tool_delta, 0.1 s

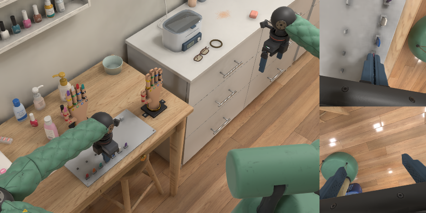R 457 1046 1207, 0 100 0, 73 0 68, 110. L -198 1283 902, 0 100 0, 73 0 -68, 1. Base. Camera 1313, 1 74 68, 100 -1 0

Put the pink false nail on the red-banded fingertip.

R500500500500500500500 L503499480500500500499 B500500500
